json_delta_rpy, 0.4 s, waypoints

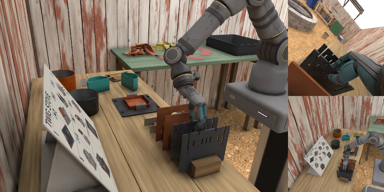R 457 123 134, -1 17 -98, -1 98 17, 20, tips 13 23 104, 17 55 106, 3 55 105. Base. Camera 838 641 497, -34 -85 -41, -93 36 3

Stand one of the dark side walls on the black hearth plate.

{"arm": {"position": {"x": 0.2, "y": -0.3, "z": -1.0}, "rotation": {"roll": -0.1, "pitch": -0.1, "yaw": 0.0}, "grip": 0.13, "thumb": {"thumb_x": 0.0, "thumb_y": 5.0, "thumb_z": 0.0}, "index": {"index_x": 0.0, "index_y": -6.0, "index_z": 0.0}, "middle": {"middle_x": 0.0, "middle_y": -6.0, "middle_z": 0.0}}, "base": {"forward": -0.1, "left": 0.1, "turn_left": 0.0}}
